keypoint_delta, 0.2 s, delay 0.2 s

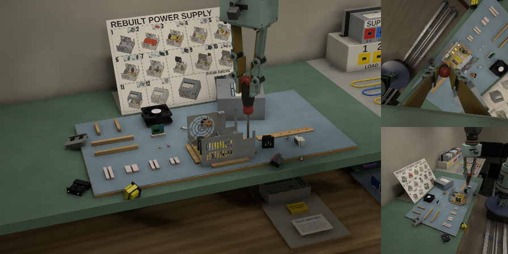R 125 599 1378, 0 100 -2, -75 1 66, 30. Base. Camera 816, -2 46 89, 100 3 0

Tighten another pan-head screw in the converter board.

R500500498506501532500500471 B500500500
